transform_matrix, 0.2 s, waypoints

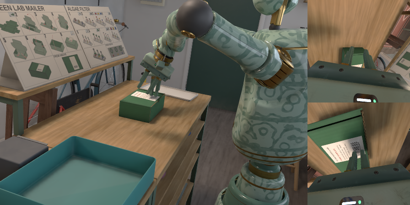R 515 -13 931, 0 20 -98, -100 -3 -1, 11. L 490 187 1009, 42 0 -91, 91 3 42, 30. Base. Camera 128 1212 1321, 28 -90 -32, -94 -33 11
right matrix: 0.030 -1.000 0.004 0.515 -0.978 -0.028 0.204 -0.013 -0.204 -0.009 -0.979 0.931; gripper: 0.011
left matrix: -0.022 0.907 0.421 0.490 1.000 0.026 -0.003 0.187 -0.014 0.421 -0.907 1.009; gripper: 0.030
base: 0.000 0.000 0.000

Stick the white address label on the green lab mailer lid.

right matrix: 0.029 -1.000 -0.003 0.515 -0.978 -0.029 0.204 -0.014 -0.204 -0.003 -0.979 0.921
left matrix: -0.026 0.908 0.419 0.492 1.000 0.026 0.005 0.188 -0.007 0.418 -0.908 1.009
